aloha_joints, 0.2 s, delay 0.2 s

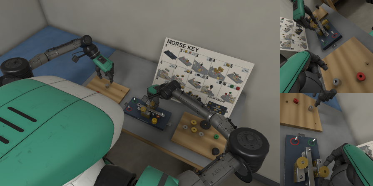R joints 97 37 -103 100 79 -43 16, 513 -21 73, 0 -3 -100, 63 78 -3, 16, tips 15 25 124, 17 69 125, 7 45 70, -10 42 62, -22 41 56. L joints 87 51 -90 67 125 -76 -83, 541 268 78, 0 0 -100, 3 100 0, 32, tips 15 -15 124, 15 -79 126, 6 -44 74, -10 -40 66, -21 -39 59. Torso joints 281. Base. Camera -45 -220 849, 58 28 -77, 44 -90 1
[1.527, 0.896, -1.570, 1.165, 2.182, -1.329, -1.452, 0.33, 0.015, -0.015, 0.124, 0.015, -0.079, 0.126, 0.006, -0.044, 0.074, -0.010, -0.040, 0.066, -0.021, -0.039, 0.059, 1.685, 0.650, -1.802, 1.738, 1.372, -0.757, 0.282, 0.17, 0.015, 0.025, 0.124, 0.017, 0.069, 0.125, 0.007, 0.045, 0.070, -0.010, 0.042, 0.062, -0.022, 0.041, 0.056, 0.281, 0.000, 0.000, 0.000]

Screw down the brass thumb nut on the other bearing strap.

[1.527, 0.896, -1.570, 1.165, 2.182, -1.329, -1.452, 0.34, 0.015, -0.014, 0.124, 0.015, -0.080, 0.125, 0.006, -0.044, 0.074, -0.010, -0.040, 0.066, -0.021, -0.039, 0.059, 1.685, 0.649, -1.802, 1.737, 1.372, -0.757, 0.282, 0.03, 0.001, 0.035, 0.124, 0.030, 0.059, 0.125, 0.007, 0.045, 0.070, -0.010, 0.042, 0.062, -0.021, 0.041, 0.055, 0.281, 0.000, 0.000, 0.000]
